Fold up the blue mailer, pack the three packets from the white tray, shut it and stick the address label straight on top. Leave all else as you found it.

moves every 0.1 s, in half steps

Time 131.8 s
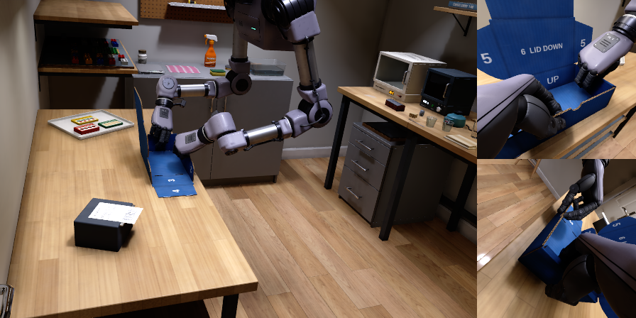C525 R442664625473596498532507405016t515527625i521558624m505559623r488540555l472539553e511612689 L468659598490583554599502516000t516461624i521448625m505450624r488457555l472460551e574606588

R504492498r500500499
hold
Rr500501499 Lt503472487m500510494
Rt500502500i500502500m500502501r500500505l500499503
Ri500503501m500503502r500499507l500499504
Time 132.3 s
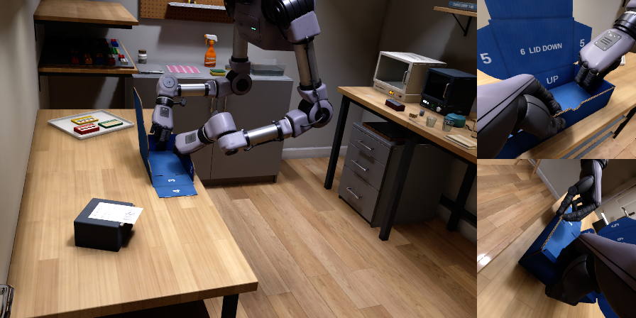C525 R442663625473596498532507405016t515528625i521558624m505559623r488541555l473539554e512612688 L468659598489583554599502516000t516461624i521448625m505450624r488457555l472460551e574606588

Rt500503500i500504501m500503502l500499504
Ri500503501m500502501r500499506l500499503
R498498499t500500499i500503500m500502500r500500505l500499503
R496484499498498499500i500502500m500502500r500501504
R492466502496498499500t500499500i500502500
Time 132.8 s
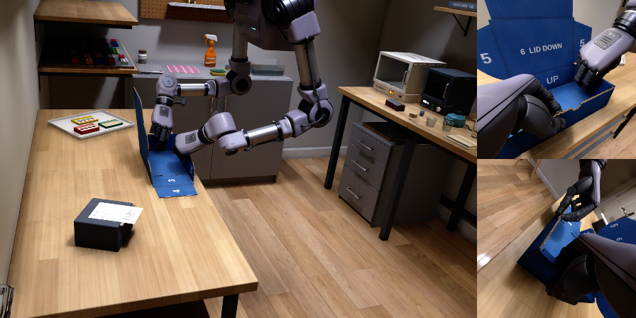C525 R442662625474596497532506405018t515530624i522563625m505563625r489540565l473537559e511612689 L468659598489583554599502516000t516461624i521448625m505450624r488457555l472460551e574606588

R490454505494496498500t500498500i500502500m500502500
R491450506492496497500i500503500m500503500
R493452507489498495500t500497500i500504500m500504500
R496460509487500491500i500502500m500502500
R494474513488506485500t500496500i500503500m500503500
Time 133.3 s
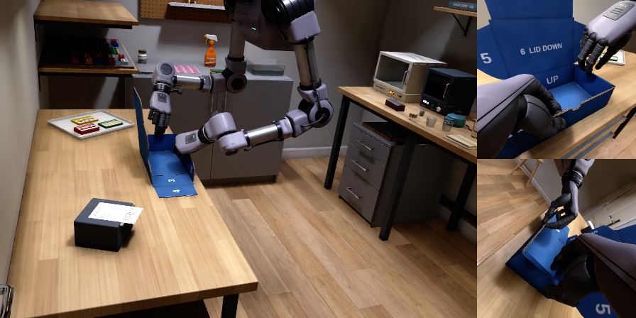C525 R440650626477597489534497406026t515527624i522567625m505567625r489540566l473537559e506612694 L468659598489583554599502516000t516461624i521448625m505450624r488457555l472460551e574606588

R491488518490512482500t500498500
R489496521492518476500t500496500i500504500m500504500
R490500522492522471500t500498500i500502500m500502500
R490500522492524471500t500496500i500503500m500503500
R490502522494526470500t500498500
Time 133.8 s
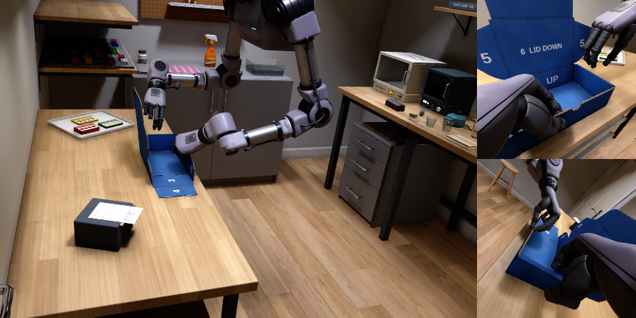C525 R438648632496598483516484403034t515522624i523571625m505571625r489540566l473537559e499610703 L468659598489583554599502516000t516461624i521448625m505450623r488457555l472460551e574606588

R491502521495524471500t500496500i500504500m500504500
R491502521497524472500t500498500i500502500m500502500
R492504519495522475500t500496500i500504500m500504500
R492504516496518481500
R496502509499510487500m500502500
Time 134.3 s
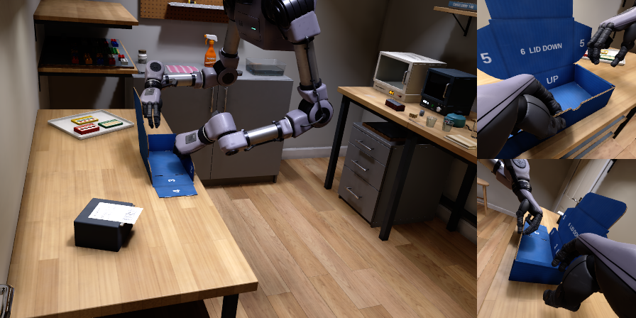C525 R436648637516596477492479403044t515518624i523577625m505576625r489540566l473537559e496608708 L468659598489583554599502516000t516461624i521448625m505450623r488457555l472460551e574606588

hold
hold
R505500492502492511500t500501500i500499500m500498500
R508500484505484522500t501504500
R511498479506478528500t501512499i500495500m500495499r500500498l500500498
